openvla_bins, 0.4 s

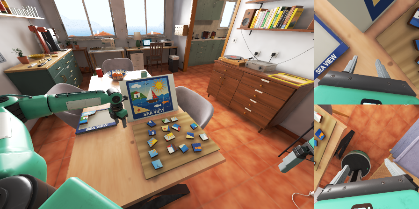R 415 193 298, 0 82 58, 91 24 -34, 110. L -229 123 713, -1 81 58, 85 31 -42, 56. Base. Camera 583, 0 -81 -58

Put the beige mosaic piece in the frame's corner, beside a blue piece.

128 128 128 128 128 128 255 220 132 127 128 188 171 131 128 128 128
